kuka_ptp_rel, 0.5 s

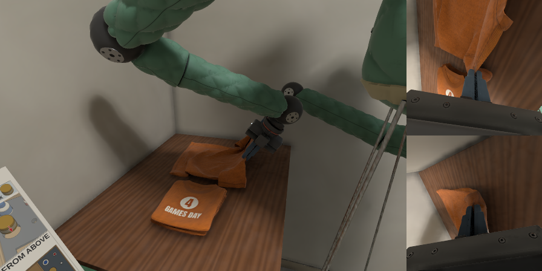R joints -8 13 0 117 27 -73 68, 635 -258 115, 52 29 -80, -70 -38 -60, 3. L joints 73 13 -125 117 36 -95 60, 505 -24 117, 49 27 -83, -72 -40 -56, 2. Torso joints 944. Base. Camera 26 563 501, 71 -59 -38, -65 -76 -4

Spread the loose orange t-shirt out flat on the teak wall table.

R: PTP_REL {A1 -0.86, A2 0.21, A3 0.22, A4 0.08, A5 0.06, A6 0.59, A7 -0.35}
R: GRIP(1.5)
L: PTP_REL {A1 -0.63, A2 -0.59, A3 -0.27, A4 -0.31, A5 -0.26, A6 -0.24, A7 0.55}
L: GRIP(2.0)
